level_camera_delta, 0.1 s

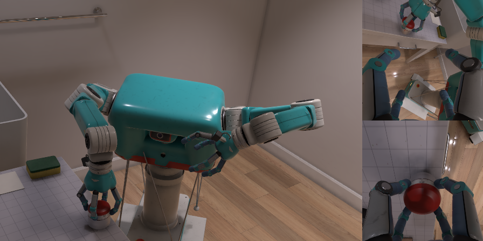R -142 777 936, 1 100 -7, 99 -2 -15, 56, tips 0 -35 123, 35 0 123, 0 34 123, -35 0 123. L 109 634 1019, -80 59 12, -58 -81 9, 102, tips 0 58 123, 57 0 123, 0 -58 123, -57 0 123. Camera 1576, 5 46 89, 99 -11 0

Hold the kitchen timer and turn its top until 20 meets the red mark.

R500500500500500500485t500519494i474500490m500474490r527500490 L500500500500500500499t500500500i500500500m500500500r500500500
